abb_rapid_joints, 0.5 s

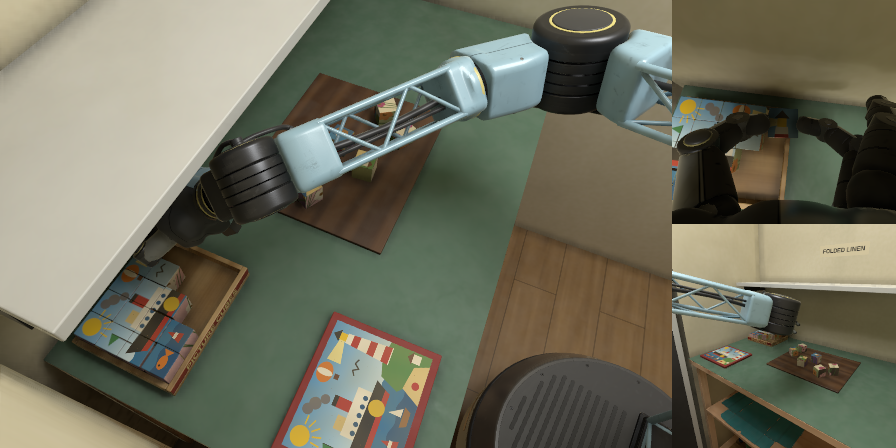R joints 26 106 89 90 -144 63 150, 936 278 105, 69 17 -71, 25 -97 1, 32, tips 0 -29 158, 30 111 168, 0 26 160, -30 111 168. Torso joints 616. Camera 482 459 738, 29 -45 -84, -83 -56 1
MoveAbsJ [25.7,105.9,89.2,90.1,-143.8,62.8,149.6], vmax, fine, tool0;
g_MoveTo 32.0;
Set_thumb [0.0,-29.4,157.6];
Set_index [30.3,110.8,167.8];
Set_middle [0.0,25.9,159.8];
Set_ring [-30.3,110.9,167.5];
Set_torso [616.2];

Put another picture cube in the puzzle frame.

MoveAbsJ [22.5,106.6,90.0,87.2,-146.7,65.9,153.4], vmax, fine, tool0;
g_MoveTo 17.0;
Set_thumb [0.0,-28.3,157.3];
Set_index [30.3,110.7,167.9];
Set_middle [0.0,23.4,158.9];
Set_ring [-30.3,111.2,166.8];
